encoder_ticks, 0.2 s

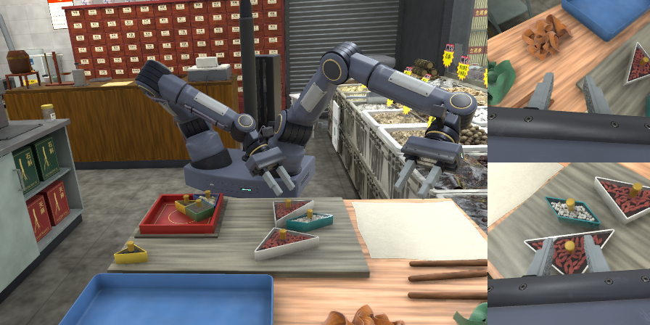R joints -22 59 43 107 67 -30 76, 357 266 102, 31 68 -66, 91 -42 0, 40. L joints 31 34 -46 64 71 84 71, 485 590 199, 73 -35 -59, -44 -90 0, 40. Torso joints 449. Camera 1281 583 538, -85 -40 -34, -41 91 -5
1794,2719,2534,3261,2805,1707,2918,40,2396,2433,1520,2781,2856,3006,2859,40,449

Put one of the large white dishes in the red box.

1795,2734,2532,3257,2783,1704,2931,40,2397,2434,1520,2781,2856,3006,2859,40,449
